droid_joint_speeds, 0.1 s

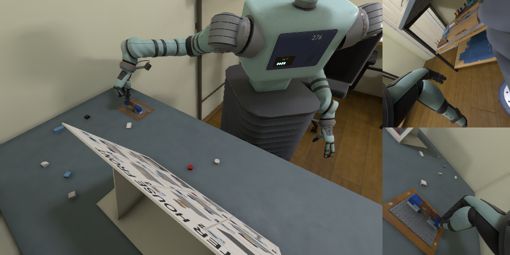R joints -52 15 76 115 99 -79 9, -7 -629 844, 0 0 -100, 69 -73 0, 0, tips 12 33 105, 15 41 105, 5 37 55. L joints -42 14 -13 120 5 -33 21, 174 250 571, -1 0 -100, -100 0 1, 81, tips 13 10 103, 18 -89 104, 3 -90 105. Torso joints 176. Base. Camera 692 -418 1286, -73 6 -68, 12 99 -4

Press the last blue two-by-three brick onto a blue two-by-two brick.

[-0.05, 0.15, 0.05, -0.06, 0.03, 0.00, 0.18, 1.00, -0.004, -0.038, 0.015, -0.008, 0.039, 0.023, 0.000, 0.000, 0.009, 0.00, -0.01, 0.00, 0.00, -0.01, 0.00, 0.00, 0.00, 0.000, 0.000, 0.000, 0.000, 0.000, 0.000, 0.000, 0.000, 0.000, 0.001, 0.000, 0.000, 0.00]
